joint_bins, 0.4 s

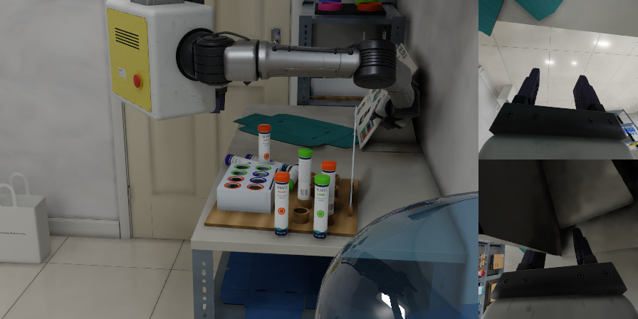R joints 92 40 -123 77 0 30 114, 647 -182 962, 30 81 -51, 69 -55 -47, 48. L joints 83 68 -104 137 79 -75 27, 322 265 941, -8 -9 -99, -67 -73 12, 60. Torso joints 357. Base. Camera -741 -1607 1528, 49 80 -34, 85 -52 0

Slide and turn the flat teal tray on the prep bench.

127 126 129 127 129 126 128 95 128 128 128 128 128 128 128 162 128 128 128 128
